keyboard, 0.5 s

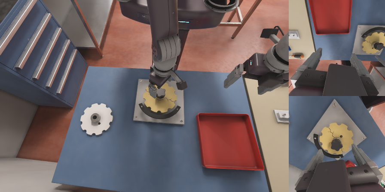R 43 494 259, 0 100 -1, 66 1 75, 94. L 304 394 199, 0 100 0, -97 0 25, 94. Base. Camera 1498, -5 92 40, 100 6 0

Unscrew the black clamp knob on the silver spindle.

R> f17 s1 x18
